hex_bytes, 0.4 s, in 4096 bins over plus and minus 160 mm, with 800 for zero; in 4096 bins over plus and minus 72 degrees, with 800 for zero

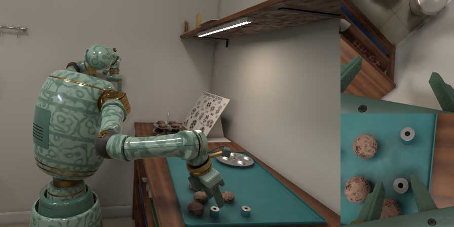R 160 389 690, 44 87 22, 45 0 -89, 42. L -363 209 1661, 0 100 0, -73 0 69, 110. Base. Camera 450, 1 19 98, 100 -6 0

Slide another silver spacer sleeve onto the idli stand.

7BD81A88D8008008009D8800800800800800800000800800800
